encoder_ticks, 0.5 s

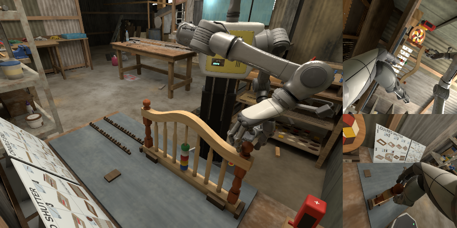R joints 100 5 -94 54 88 -107 144, 706 51 1053, -2 -1 -100, 18 -98 0, 39, tips 14 23 134, 26 78 136, 7 78 135, -11 44 68. L joints -40 10 -5 101 143 -62 18, 260 139 834, 32 -56 77, -84 22 50, 104, tips 9 10 133, 25 -112 135, 6 -113 135, -11 -113 131. Torso joints 770. Base. Camera 1168 -89 1395, -85 -17 -49, -20 98 2
3188,2105,983,2665,3053,834,3688,39,14,23,134,26,78,136,7,78,135,-11,44,68,1597,2160,1987,3197,3671,1347,2248,104,9,10,133,25,-112,135,6,-113,135,-11,-113,131,770,0,0,2048

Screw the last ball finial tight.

3177,2259,1009,2909,2986,1005,3497,39,14,24,134,26,78,135,7,78,136,-11,44,71,1598,2160,1987,3195,3671,1346,2248,104,9,10,133,25,-112,135,6,-113,135,-11,-113,131,771,0,0,2048
